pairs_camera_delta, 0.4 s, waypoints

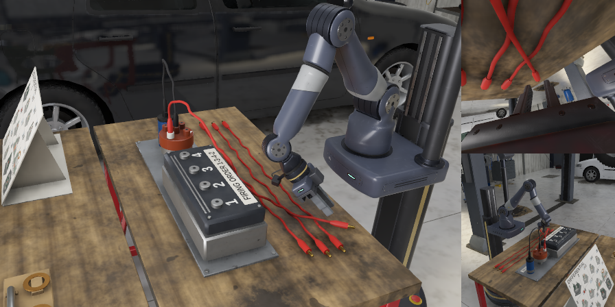R 267 147 1242, 66 73 19, 28 -47 84, 26. Base. Camera 779, 3 -87 -49

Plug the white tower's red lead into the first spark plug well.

position x=+32 y=+38 z=+9 rotation rx=-0.3 ry=+2.4 rz=+1.8
